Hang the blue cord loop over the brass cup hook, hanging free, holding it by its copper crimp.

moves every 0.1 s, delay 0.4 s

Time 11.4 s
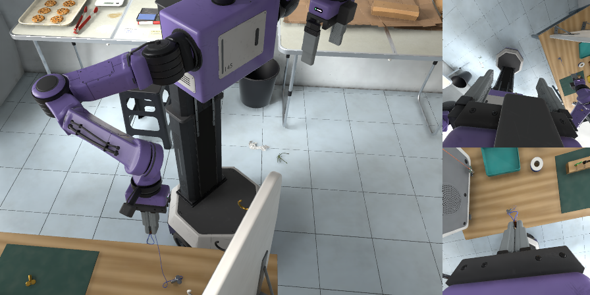C548 R454710367497596473401501514005e391657436 L554621427500600500429500430094e561586508

R530437488492460494500
R531441489494465495500
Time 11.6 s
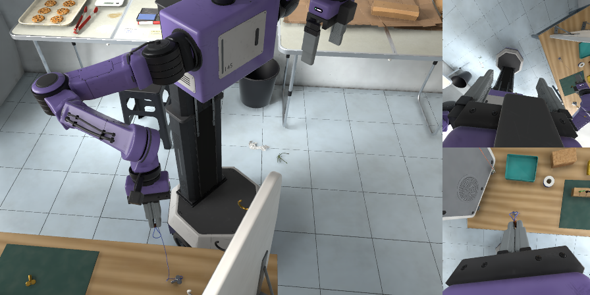C548 R459697365508594466402501480005e391657437 L554621427500600500429500430094e561586508

R531444489496469496500
R532449490498475498500
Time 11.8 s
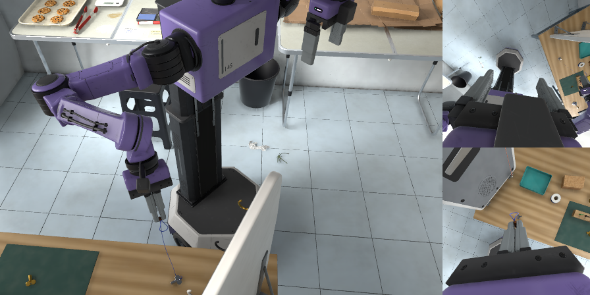C548 R463686363519591464411500455005e391658435 L554621427500600500429500430094e561586508

R532453491499479499500
R533458493500486499500
